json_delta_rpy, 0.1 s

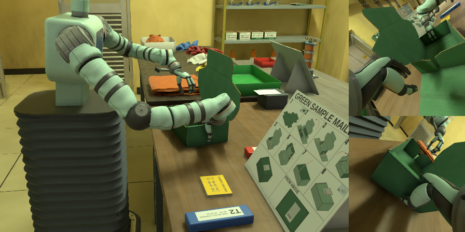R 507 -170 24, 0 7 -100, -12 99 7, 4, tips 11 33 102, 18 48 104, 3 51 103. L 459 172 112, 15 -24 -96, -74 62 -27, 30, tips 12 -17 105, 18 -60 105, 3 -60 105. Base. Camera 298 -1347 564, 6 93 -35, 100 -7 0

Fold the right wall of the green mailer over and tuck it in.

{"right": {"position": {"x": 0.6, "y": -0.9, "z": 0.0}, "grip": 0.00}, "left": {"position": {"x": -5.7, "y": 9.0, "z": -5.8}, "rotation": {"roll": -3.7, "pitch": 2.7, "yaw": 4.7}, "grip": 0.70, "thumb": {"thumb_x": 0.0, "thumb_y": 6.0, "thumb_z": -0.1}, "index": {"index_x": 0.0, "index_y": -4.9, "index_z": -0.2}, "middle": {"middle_x": 0.0, "middle_y": -5.2, "middle_z": -0.1}}}
